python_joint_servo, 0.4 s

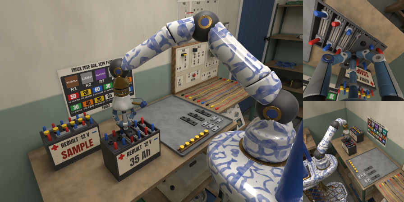R joints -10 43 35 86 -28 59 -40, 508 286 216, 3 0 -100, -3 100 0, 15, tips 0 -15 146, 15 8 145, -13 6 145. Torso joints 593. Base. Camera -104 615 666, 71 -55 -45, -63 -77 -4
arm.servo_j([-0.172, 0.745, 0.616, 1.498, -0.497, 1.028, -0.690])
arm.gripper.move(0.015)
arm.move_thumb(0.000, -0.015, 0.146)
arm.move_index(0.015, 0.008, 0.145)
arm.move_middle(-0.013, 0.006, 0.145)
torso.move(0.593)
base.move(0.000, 0.000, 0.000)

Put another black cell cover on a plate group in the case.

arm.servo_j([-0.165, 0.785, 0.626, 1.459, -0.496, 1.064, -0.760])
arm.gripper.move(0.000)
arm.move_thumb(0.000, -0.001, 0.138)
arm.move_index(-0.001, -0.004, 0.135)
arm.move_middle(0.001, -0.003, 0.137)
